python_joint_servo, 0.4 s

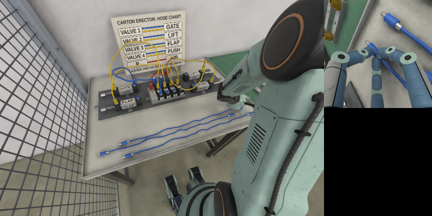R joints 28 15 126 -87 34 -41, 320 -362 24, 4 -73 -68, -2 68 -73, 9, tips 0 -17 147, 10 2 145, -10 2 145. Torso joints 161. Base. Head -17 53. Camera 52 188 553, 58 -18 -80, -29 -96 0
arm.servo_j([0.491, 0.261, 2.204, -1.515, 0.601, -0.717])
arm.gripper.move(0.009)
arm.move_thumb(0.000, -0.017, 0.147)
arm.move_index(0.010, 0.002, 0.145)
arm.move_middle(-0.010, 0.002, 0.145)
torso.move(0.161)
base.move(0.000, 0.000, 0.000)
head.move(-0.297, 0.923)

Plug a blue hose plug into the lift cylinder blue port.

arm.servo_j([0.511, 0.137, 2.141, -1.166, 0.530, -0.982])
arm.gripper.move(0.000)
arm.move_thumb(0.000, -0.018, 0.147)
arm.move_index(-0.001, 0.001, 0.140)
arm.move_middle(0.001, 0.002, 0.140)
